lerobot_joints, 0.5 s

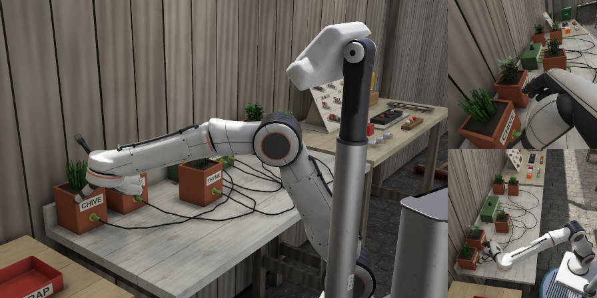R joints -47 22 87 -84 78 137, 688 359 994, 70 24 -67, 33 -95 0, 136, tips 21 -13 176, 29 146 177, 6 146 177, -18 147 173, -39 145 147. Torso joints 350. Base. Camera -609 769 1573, 80 -51 -33, -54 -84 0
{"j1.pos": -46.8, "j2.pos": 22.4, "j3.pos": 86.6, "j4.pos": -84.1, "j5.pos": 78.3, "j6.pos": 137.2, "grip.pos": 100, "thumb_x.pos": 21.0, "thumb_y.pos": -12.8, "thumb_z.pos": 176.0, "index_x.pos": 29.4, "index_y.pos": 145.8, "index_z.pos": 177.3, "middle_x.pos": 5.9, "middle_y.pos": 146.2, "middle_z.pos": 177.5, "ring_x.pos": -17.6, "ring_y.pos": 147.2, "ring_z.pos": 172.9, "little_x.pos": -39.4, "little_y.pos": 145.1, "little_z.pos": 146.8, "t1.pos": 350.4, "forward.pos": 0.0, "left.pos": 0.0, "turn_left.pos": 0.0}

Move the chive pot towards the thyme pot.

{"j1.pos": -45.1, "j2.pos": 27.5, "j3.pos": 77.4, "j4.pos": -80.3, "j5.pos": 80.7, "j6.pos": 127.9, "grip.pos": 100, "thumb_x.pos": 21.0, "thumb_y.pos": -12.9, "thumb_z.pos": 176.3, "index_x.pos": 29.4, "index_y.pos": 145.8, "index_z.pos": 177.3, "middle_x.pos": 5.8, "middle_y.pos": 146.8, "middle_z.pos": 177.4, "ring_x.pos": -17.8, "ring_y.pos": 146.6, "ring_z.pos": 172.6, "little_x.pos": -39.3, "little_y.pos": 145.1, "little_z.pos": 146.8, "t1.pos": 350.4, "forward.pos": 0.0, "left.pos": 0.0, "turn_left.pos": 0.0}
